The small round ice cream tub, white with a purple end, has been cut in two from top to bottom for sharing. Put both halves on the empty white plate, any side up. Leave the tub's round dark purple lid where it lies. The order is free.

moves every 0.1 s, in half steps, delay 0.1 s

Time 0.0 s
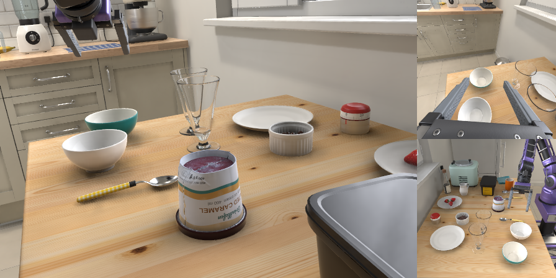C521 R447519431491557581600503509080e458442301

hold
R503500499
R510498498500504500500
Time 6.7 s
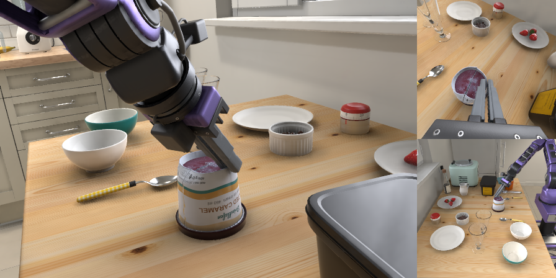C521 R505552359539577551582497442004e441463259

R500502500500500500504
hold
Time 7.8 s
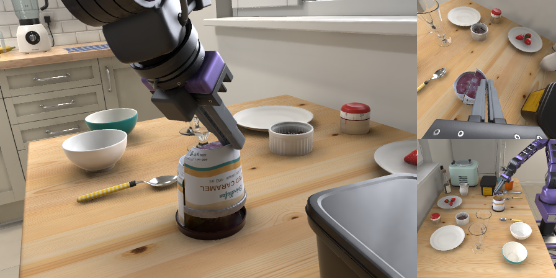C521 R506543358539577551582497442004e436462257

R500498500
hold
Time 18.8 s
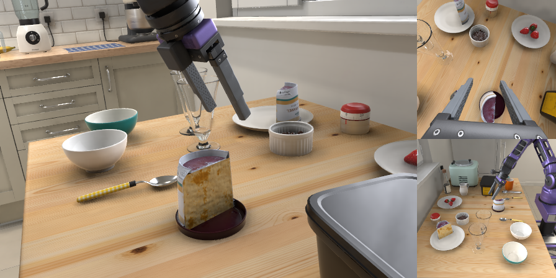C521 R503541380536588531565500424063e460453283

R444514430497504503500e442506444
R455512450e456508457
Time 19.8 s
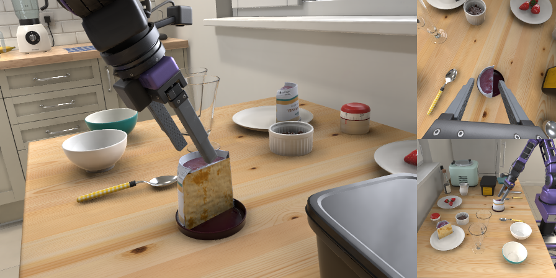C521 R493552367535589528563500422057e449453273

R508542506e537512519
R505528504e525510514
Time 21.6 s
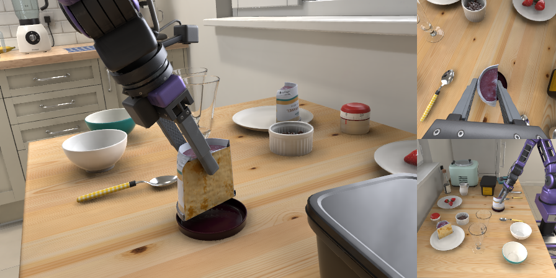C521 R494554369535589528563500422042e454453278

R500466500e481496489
R500488500e495500497
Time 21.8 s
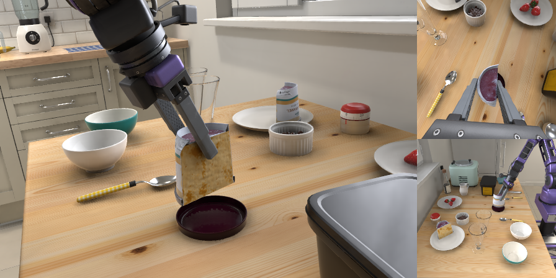C521 R494549369535589528563500422042e450452276

hold
hold
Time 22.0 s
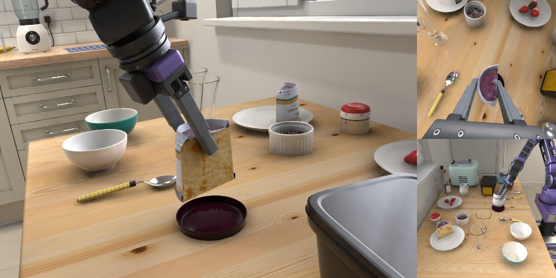C521 R494548369535589528563500422042e450451275

R518486524501494498500
R535474549503486497500
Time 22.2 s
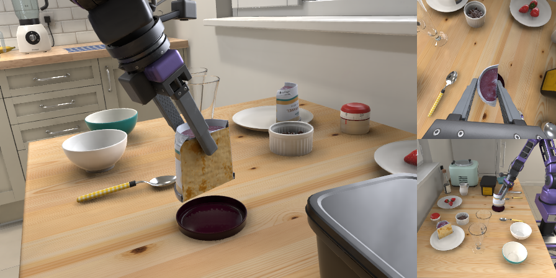C521 R494548369535589528563500423042e450452275

R543466573506480496500
R546462585509478495500e561526530
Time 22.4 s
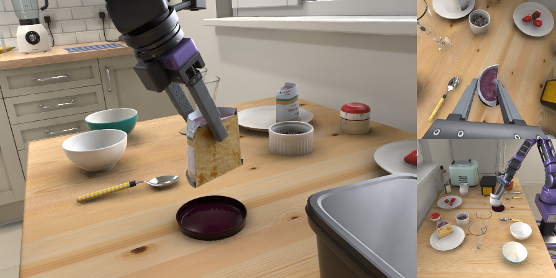C521 R499545376534589532568500427042e453452277

R545462594507476494500e565528537
R541462598507476494500
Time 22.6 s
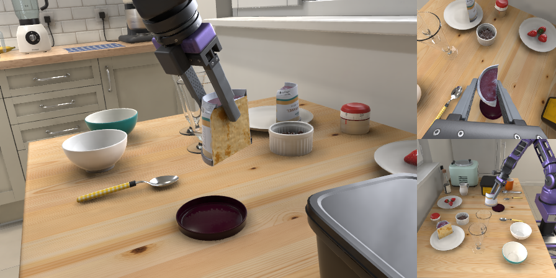C521 R504540386532587537574501433042e460455281

R535462600507478494500
R534462604509478495500
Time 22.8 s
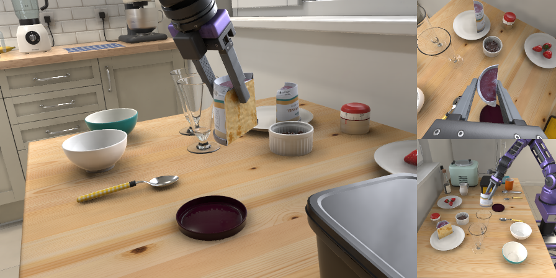C521 R508537396530586542580501440042e467458286

R529466604507478494500
R526470605507480494500
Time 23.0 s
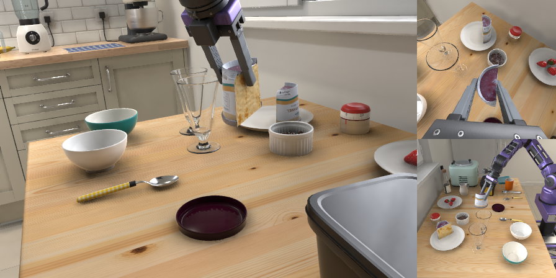C521 R512533408528584547585502447042e473460292

R524474606506480496500
R524482606506480496500
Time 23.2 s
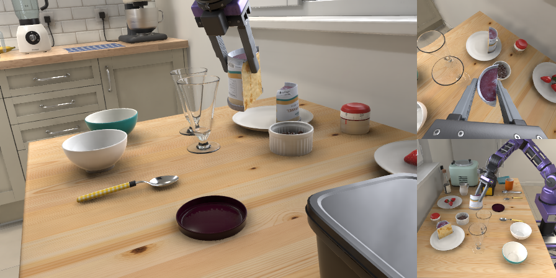C521 R514530419525583550589501454042e479463300

R523496608506482496500
R523508608506484496500
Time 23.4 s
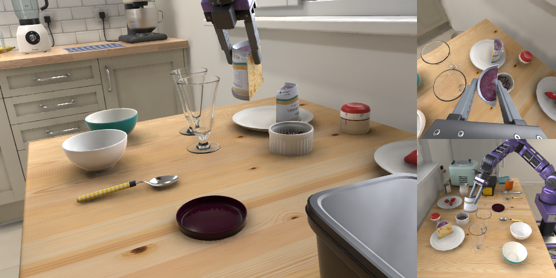C521 R517528431522581554592501461042e484467308

R523526603506486496500
R522542596506488496500
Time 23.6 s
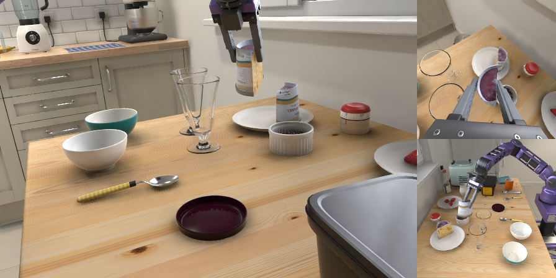C521 R519530443519580556594501466042e488471318

R523558583506490496500
R523572574503492497500
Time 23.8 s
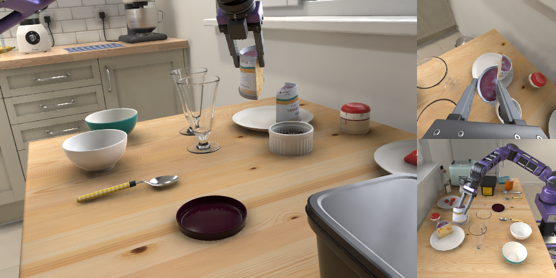C521 R521535453518579559596500470042e492477327

R521576560503494499500
R517570545
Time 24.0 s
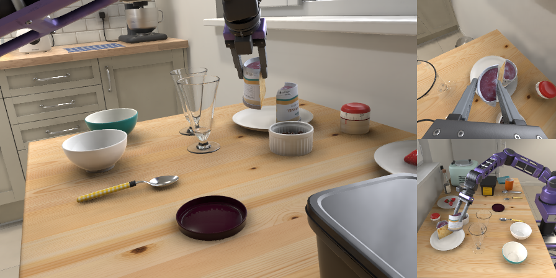C521 R524544460516578560596500473042e494484335

R513554528
R508538517501500498500
